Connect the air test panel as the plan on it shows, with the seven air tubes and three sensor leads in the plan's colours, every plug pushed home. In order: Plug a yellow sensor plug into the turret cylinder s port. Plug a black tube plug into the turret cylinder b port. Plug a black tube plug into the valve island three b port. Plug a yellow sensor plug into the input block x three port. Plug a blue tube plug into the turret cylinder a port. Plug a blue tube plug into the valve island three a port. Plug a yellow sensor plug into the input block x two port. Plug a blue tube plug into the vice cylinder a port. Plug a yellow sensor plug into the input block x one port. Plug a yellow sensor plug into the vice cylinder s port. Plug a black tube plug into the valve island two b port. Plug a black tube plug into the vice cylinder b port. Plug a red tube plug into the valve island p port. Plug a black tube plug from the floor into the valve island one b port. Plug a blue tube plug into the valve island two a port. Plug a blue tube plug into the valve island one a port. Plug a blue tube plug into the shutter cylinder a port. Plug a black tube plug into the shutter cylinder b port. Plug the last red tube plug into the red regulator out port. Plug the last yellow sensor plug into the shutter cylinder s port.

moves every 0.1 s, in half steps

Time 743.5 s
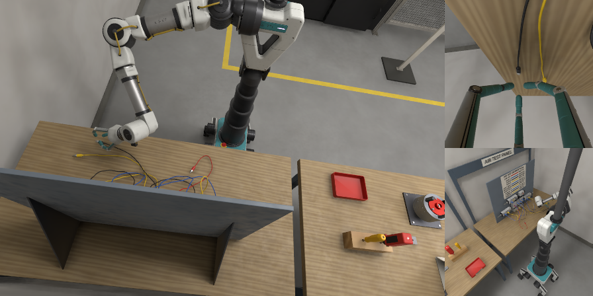C562 R391772389431568523443468424025t500481700i517509700m483510700e427673448

R487530512
hold
R501504502
hold
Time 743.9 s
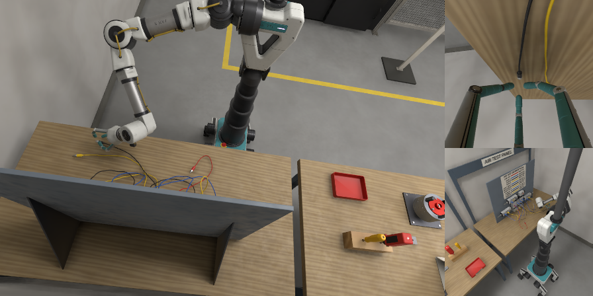C562 R389777390431569523443468424025t500481700i517509700m483510700e427674449

hold
hold
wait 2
R497510505501498502500t500501499i498499499m502499499
R493524506501494502500t500507498i491495497m509495497e503506495
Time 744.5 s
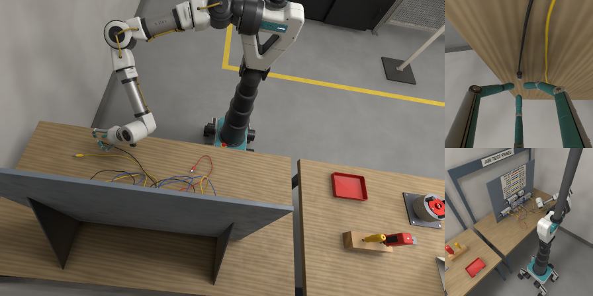C562 R388778390430568522444467424023t500482699i515509699m484509699e427674449

R491540507t500502500i498499500m502499500e506512490
R491546505498494501500t500504499i495497499m505497499
R495540504498496501500t500512497i486492495m514492495
R499530502t500499501i502502501m498501501
